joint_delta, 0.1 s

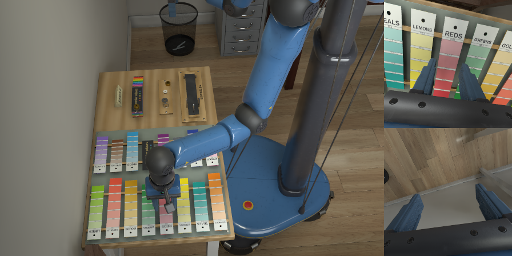R joints 33 15 98 0 -113 -33, 448 -454 94, 0 0 -100, 0 100 0, 94. L joints 40 8 98 0 -105 -121, 389 474 38, 0 0 -100, 99 15 0, 42. Torso joints 695. Base. Camera 260 1079 1121, 5 -64 -77, -100 -6 -1

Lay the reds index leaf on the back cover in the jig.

L509503488496510490500 B500500500
